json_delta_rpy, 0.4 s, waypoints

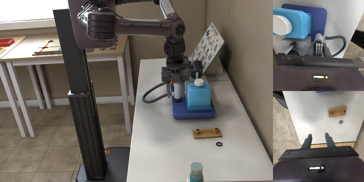R 417 -375 266, 0 0 -100, 100 1 0, 46. L 443 -69 181, 0 0 -100, -100 -1 0, 29. Base. Camera 365 -1418 872, -9 87 -49, 99 6 -8

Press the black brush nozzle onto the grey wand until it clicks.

{"right": {"position": {"x": 0.1, "y": 0.0, "z": 0.0}}, "left": {"position": {"x": -0.3, "y": 0.2, "z": -7.5}, "grip": 0.16}}
